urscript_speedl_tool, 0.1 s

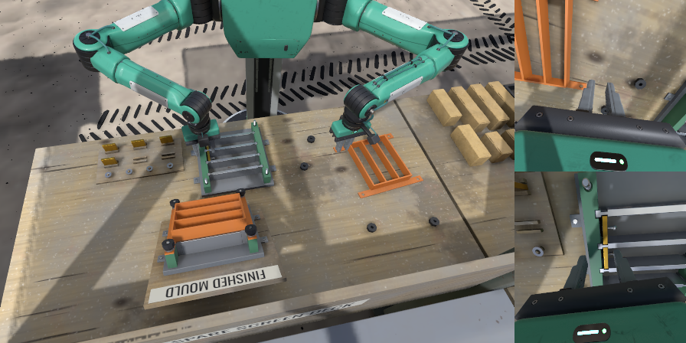R -167 876 644, 0 100 0, 95 0 31, 44. L 296 838 635, 0 100 0, -95 0 -30, 19. Base. Camera 953, 1 84 54, 100 -1 0

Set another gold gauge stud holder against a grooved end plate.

speedl(in_tool([0.149, -0.094, -0.009, 0.00, -0.01, -1.41]), a=5) # right
rq_move(152) # right
speedl(in_tool([0.000, 0.000, 0.000, 0.00, 0.00, 0.00]), a=5) # left
rq_move(212) # left
set_base([0.000, 0.000, 0.00])
